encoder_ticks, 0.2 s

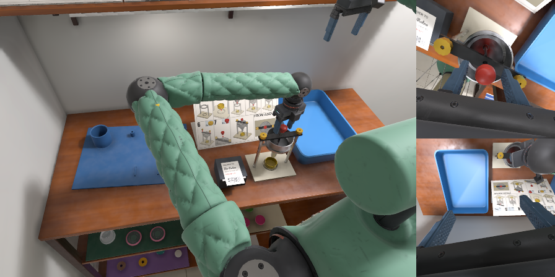R joints 129 65 -93 113 -61 113 -126, 584 -377 600, 0 0 -100, 0 100 0, 110. L joints 97 8 -93 112 96 -85 -74, 540 -216 259, 0 0 -100, 4 -100 0, 56. Torso joints 714. Base. Camera 16 380 1004, 59 -30 -75, -41 -91 4
3513,2788,995,3336,1351,3329,609,110,3156,2140,985,3320,3135,1081,1201,56,714,0,0,2048

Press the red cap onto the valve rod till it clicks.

3512,2789,995,3336,1351,3329,609,110,3157,2140,985,3320,3135,1081,1201,56,714,0,0,2048
